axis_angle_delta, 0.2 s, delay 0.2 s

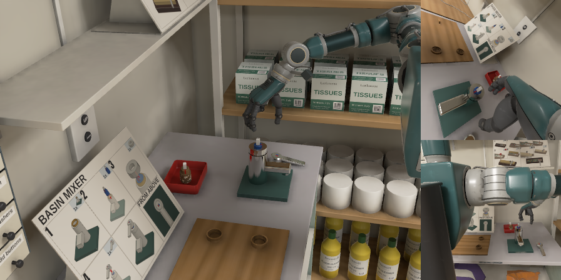R 459 -328 1070, 0 0 -100, 79 62 0, 66, tips 15 6 124, 24 87 125, 6 87 125, -10 41 65, -21 40 59. Base. Camera 211 978 1753, 27 -83 -48, -96 -28 -5

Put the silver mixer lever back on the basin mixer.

position: -1.0 -5.2 -2.3; rotation: 0.00 0.01 1.00 35.2; gripper: 6.6; thumb: 0.0 0.0 0.0; index: 0.0 0.0 0.0; middle: 0.0 0.1 0.0; ring: 0.0 -0.1 0.1; little: 0.0 -0.1 0.1
base: 0.0 0.0 0.0
